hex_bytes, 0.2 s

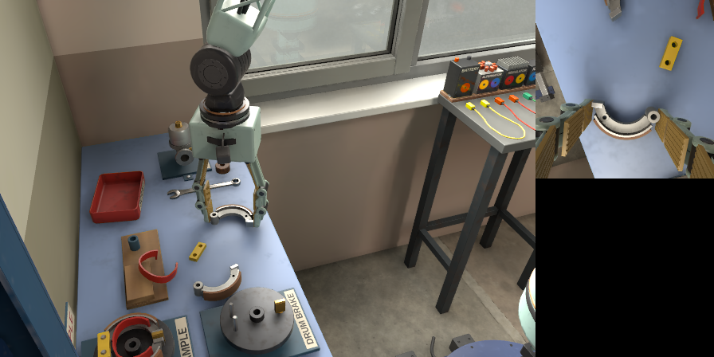R -83 663 730, 0 100 0, -99 0 15, 94. Camera 694, -1 62 79, 100 1 0

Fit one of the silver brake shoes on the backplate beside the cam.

7FE7FC670800800800858
